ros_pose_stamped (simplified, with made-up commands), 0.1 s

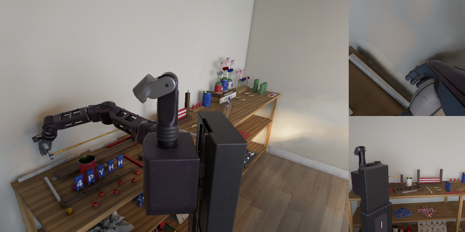R 618 -412 94, -9 8 -99, 75 -65 -12, 71, tips 12 -3 104, 18 81 105, 3 81 106, -11 82 102, -23 81 89. Base. Camera 93 591 701, -10 -92 -37, -100 9 3
pose: {position: {x: 0.6177, y: -0.4119, z: 0.0940}, orientation: {x: -0.909, y: -0.412, z: 0.026, w: 0.057}}
gripper: {position: 0.0706}
thumb: {thumb_x: 0.0123, thumb_y: -0.0025, thumb_z: 0.1042}
index: {index_x: 0.0177, index_y: 0.0805, index_z: 0.1053}
middle: {middle_x: 0.0033, middle_y: 0.0809, middle_z: 0.1056}
ring: {ring_x: -0.0106, ring_y: 0.0818, ring_z: 0.1021}
little: {little_x: -0.0229, little_y: 0.0813, little_z: 0.0886}
base: {forward: 0.0000, left: 0.0000, turn_left: 0.000}

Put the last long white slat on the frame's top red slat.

pose: {position: {x: 0.6166, y: -0.4197, z: 0.0690}, orientation: {x: -0.909, y: -0.412, z: 0.025, w: 0.055}}
gripper: {position: 0.0704}
thumb: {thumb_x: 0.0124, thumb_y: -0.0027, thumb_z: 0.1041}
index: {index_x: 0.0176, index_y: 0.0813, index_z: 0.1051}
middle: {middle_x: 0.0033, middle_y: 0.0811, middle_z: 0.1056}
little: {little_x: -0.0229, little_y: 0.0814, little_z: 0.0886}
